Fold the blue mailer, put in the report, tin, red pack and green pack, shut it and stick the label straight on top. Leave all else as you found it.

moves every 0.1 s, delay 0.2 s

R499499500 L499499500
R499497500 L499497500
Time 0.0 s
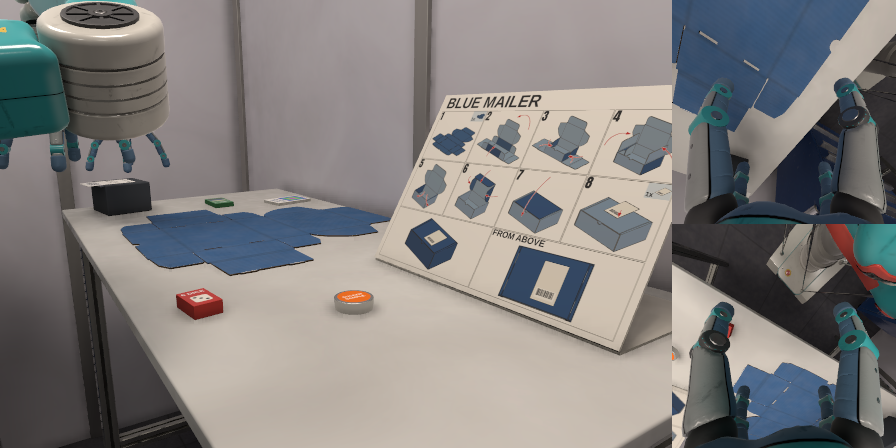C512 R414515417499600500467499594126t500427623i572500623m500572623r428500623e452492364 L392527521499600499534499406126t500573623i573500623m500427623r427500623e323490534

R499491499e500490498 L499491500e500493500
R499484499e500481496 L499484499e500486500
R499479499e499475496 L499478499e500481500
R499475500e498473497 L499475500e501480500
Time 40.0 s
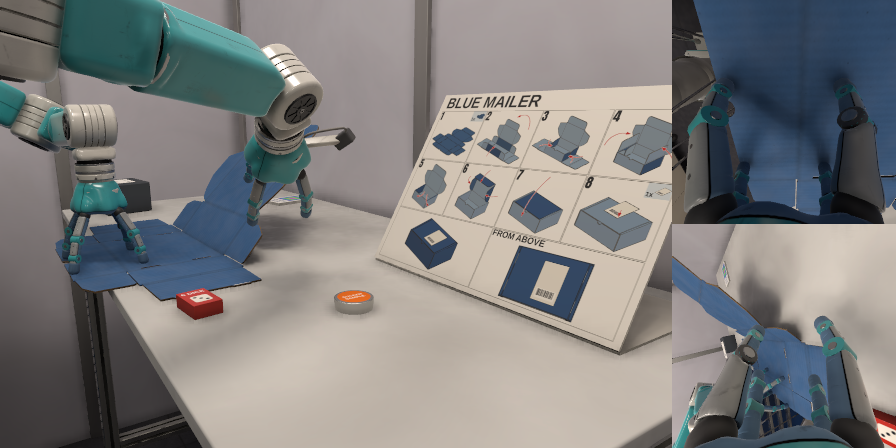C512 R477530436485564575447559439099t500449631i559500628m500561628r448500631e444482339 L401559463499600500523500597126t500572623i572500623m500428623r428500623e354505517

Rr491500495 Lt500494502
Rt500500499i500500499m500499499r495500496
R496499500497502501500t500504501i494500502m500493502r501500499 L499503501
R490499500494504503500t500502500i499500500m500498500r498500497 L499497501
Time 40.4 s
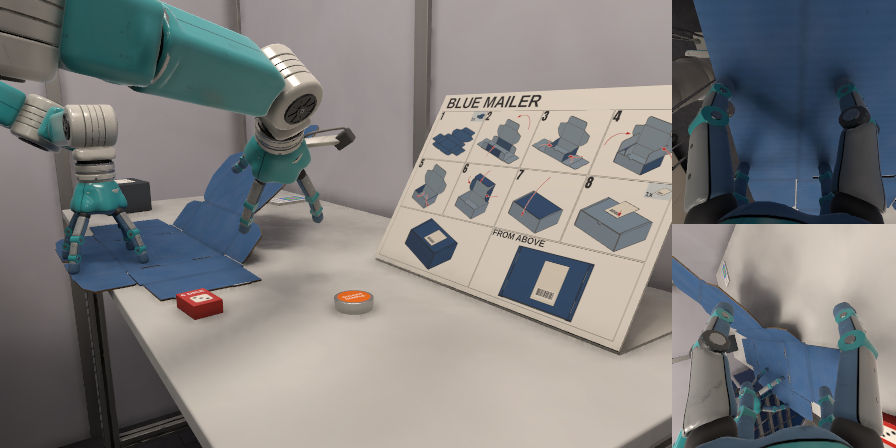C512 R477530436485564575447559439126t500427623i572500623m500573623r432500626e444482339 L401559463499600500523500597126t500573623i573500623m500427623r427500623e354505517

R486499500492504503500t500505501i493500502m500493502r504500500 L499492500
R485498499492504503500t500500499i501500499m500501499r497500498 L499489500t500495501i497500500m500503500r504500500
R482498499490506504500t500503500i498500499m500498499r501500499 L501489515t500496501i492500503m500510503r508500503
R478499499487507505500t500507502i491500502m500490502r509500502 L503492533501500500500t500490502i481500504m500521504r519500504
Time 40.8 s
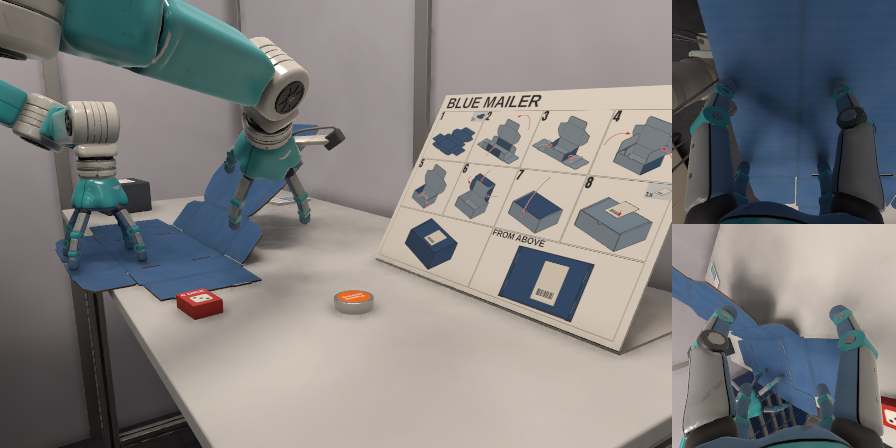C512 R473531436486570570441551437123t500432624i567500625m500567624r433500625e444479338 L401558463498600499523502597125t500567625i571500624m500428623r430500624e354505518

R479499499487507505500t500501500i501500499m500500499r499500499 L504495536501499500500t500503499i501500500m500501500r499500500
R482499499490506504500t500502500i497500500m500497500r502500500 L503497529t500498500i493500501m500508501r507500501
R485499498492505503500t500511501i483500502m500483502r516500502e503487507 L502497523t500505498i508500497m500492498r492500497
R485499498492504503500t500503499i498500499m500498499r501500499 L502497522501499499500t500495500i493500500m500508500r507500500
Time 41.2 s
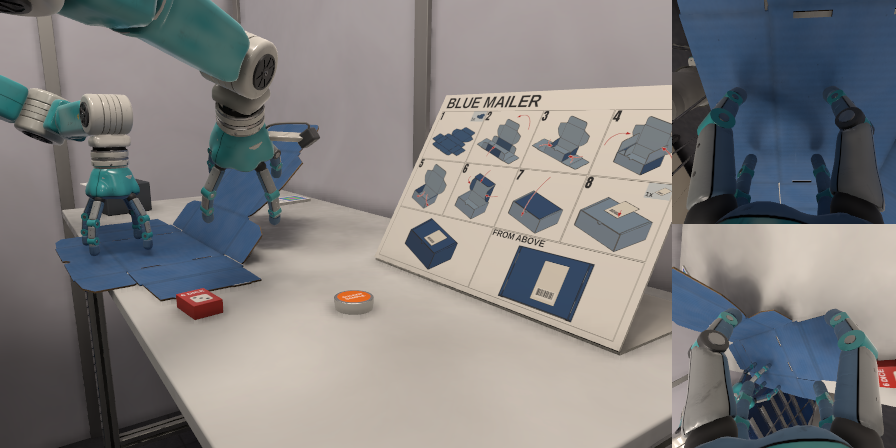C512 R465531436488580558432536436116t500435624i564500625m500564624r435500625e446471339 L402555475497600499523502597110t500564626i562500627m500440626r439500627e351502524

R479499500490507504500t500501498i501500498m500501498r499500498 L503496530t500503498i508500497m500493497r492500497
R471501500488510504500t500499498i504500497m500503497r496500497 L504496540501499499500t500498498i502500497m500498497r498500497
R464501502489512502500t500502500i499500499m500499499r500500499 L505496544m500498498
R459502503491513500500t500505500i496500499m500496499r503500499 L504496544501499500500t500496499i499500499m500502499r501500499
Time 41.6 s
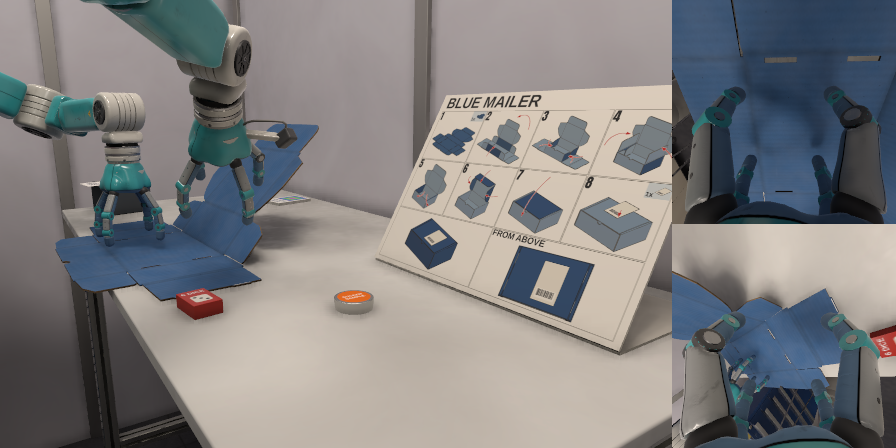C512 R457531435489587548424524439106t500440623i559500624m500559624r440500624e447466341 L404554487498600500522501598110t500563624i563500625m500440625r438500625e347499530

R462503503494512499500t500505500i495500500m500496500r504500500 L504497536i496500500r503500500
R468503502496511498500t500504500i495500500m500495500r504500500 L503499525501500499500t500492501i489500502m500511501r511500502
R472503502497510497500m500497500r505500500 L502501519501500499500t500500501i499500500m500502500r501500500
R472502502497509497500t500502500i495500500m500496500r505500500 L501502518t500498501i494500501m500507501r506500501
